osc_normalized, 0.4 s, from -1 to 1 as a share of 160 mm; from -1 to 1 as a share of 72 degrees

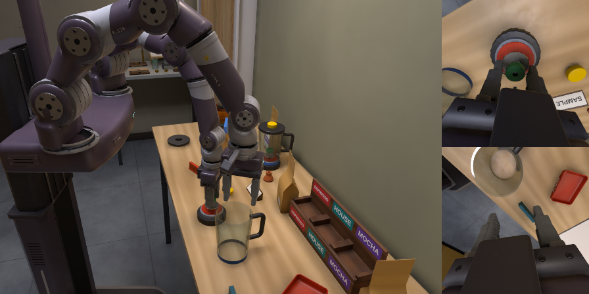R 471 -232 249, 0 0 -100, 96 -27 0, 58. L 400 0 76, 0 0 -100, 30 95 0, 41. Base. Camera 405 -928 746, 2 89 -46, 100 -2 1

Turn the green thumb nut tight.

[-0.003, 0.000, 0.001, 0.000, 0.000, 0.000, -0.23, -0.004, 0.005, 0.001, 0.000, 0.000, 0.000, 0.13, 0.000, 0.000, 0.000]
